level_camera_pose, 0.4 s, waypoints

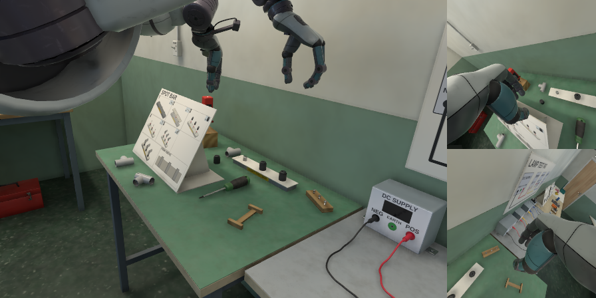R 212 110 823, -2 100 4, 74 4 -67, 44, tips 22 26 153, 29 90 155, 6 91 154. L -31 163 993, 0 100 1, -10 1 -99, 35, tips 21 -31 153, 30 -86 155, 5 -86 155. Base. Camera 496, 1 37 93, 100 -4 0
R553527456498600504574504433044t500500500i500500500m500500500 L492541498500600501490501401035t500500500i500500500m500500500 B500500500

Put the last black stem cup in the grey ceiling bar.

R546536468500600507537507407043 L468515496500600500458500409035t500501500
